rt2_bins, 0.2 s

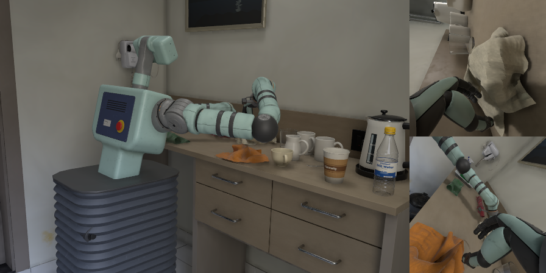R 475 -232 992, 8 15 -98, 46 87 17, 41, tips 13 13 105, 18 66 105, 3 66 105. L 776 -13 867, 64 10 -77, -26 96 -8, 40, tips 13 -13 105, 18 -66 105, 3 -65 105. Base. Camera -782 -1291 1259, 68 71 -20, 73 -69 2

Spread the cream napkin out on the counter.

0 128 128 128 128 128 128 126 128 128 128 128 128 128 128 128 128 129 128 123 128 128 128 126 128 128 128 128 128 128 128 128 128 128 128 128
